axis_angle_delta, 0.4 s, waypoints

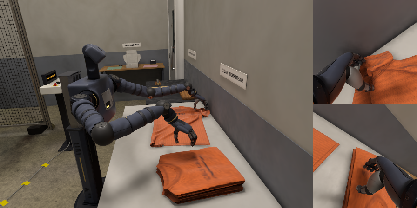R 610 -222 948, 0 0 -100, 100 1 0, 60, tips 15 9 124, 21 84 125, 4 84 125, -12 85 122, -28 87 109. L 724 447 857, 0 0 -100, -98 -21 0, 80, tips 15 0 125, 21 -94 125, 4 -95 125, -12 -95 122, -28 -96 107. Base. Camera 635 -1105 1499, -17 92 -36, 99 16 -5

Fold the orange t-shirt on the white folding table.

right thumb: 0.0 0.0 0.0; index: 0.0 0.0 0.0; middle: 0.0 0.0 0.0; ring: 0.0 0.0 0.0; little: 0.1 0.0 0.1
left position: 0.0 -0.1 -1.9; gripper: 8.0; thumb: 0.0 0.0 0.0; index: 0.0 0.0 0.0; middle: 0.0 0.0 0.0; ring: 0.0 0.1 0.0; little: 0.1 -0.1 0.1
